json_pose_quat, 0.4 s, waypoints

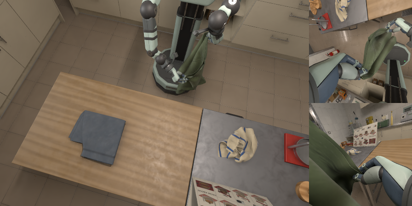R 558 62 134, -19 88 -43, 98 20 -1, 0, tips 13 31 105, 18 43 106, 3 41 106, -11 38 102. L 469 103 433, -72 -30 -62, -26 -72 65, 0, tips 17 -38 104, 19 -46 107, 4 -32 102, -10 -38 102. Base. Camera 1171 -28 1142, -37 -6 -93, -23 97 3
{"right": {"position": [0.558, 0.062, 0.134], "rotation": [0.419, -0.536, -0.653, -0.332], "gripper": 0.000, "thumb": [0.013, 0.031, 0.105], "index": [0.018, 0.043, 0.106], "middle": [0.003, 0.041, 0.106], "ring": [-0.011, 0.038, 0.102]}, "left": {"position": [0.469, 0.103, 0.433], "rotation": [0.273, 0.864, -0.257, -0.337], "gripper": 0.000, "thumb": [0.017, -0.038, 0.104], "index": [0.019, -0.046, 0.107], "middle": [0.004, -0.032, 0.102], "ring": [-0.010, -0.038, 0.102]}, "base": [0.000, 0.000, 0.000]}

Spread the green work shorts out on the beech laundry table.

{"right": {"position": [0.560, 0.030, 0.152], "rotation": [0.371, -0.569, -0.674, -0.291], "thumb": [0.020, 0.076, 0.074], "index": [0.014, 0.016, 0.090], "middle": [0.005, 0.025, 0.096], "ring": [-0.011, 0.039, 0.103]}, "left": {"position": [0.478, 0.114, 0.428], "rotation": [0.317, 0.847, -0.326, -0.275], "thumb": [0.020, -0.076, 0.075], "index": [0.014, -0.014, 0.088], "middle": [0.005, -0.025, 0.097], "ring": [-0.010, -0.039, 0.102]}}
